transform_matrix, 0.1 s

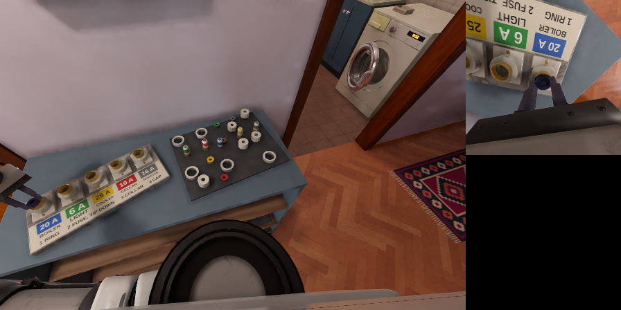R 508 600 879, -1 0 -100, -87 50 0, 26. Base. Camera 244 -5 1420, 60 -4 -80, -6 -100 0
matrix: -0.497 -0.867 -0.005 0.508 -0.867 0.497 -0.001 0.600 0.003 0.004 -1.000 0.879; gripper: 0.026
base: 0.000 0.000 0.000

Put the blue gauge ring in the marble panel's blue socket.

matrix: -0.497 -0.868 -0.005 0.508 -0.868 0.497 -0.002 0.600 0.004 0.004 -1.000 0.879; gripper: 0.038
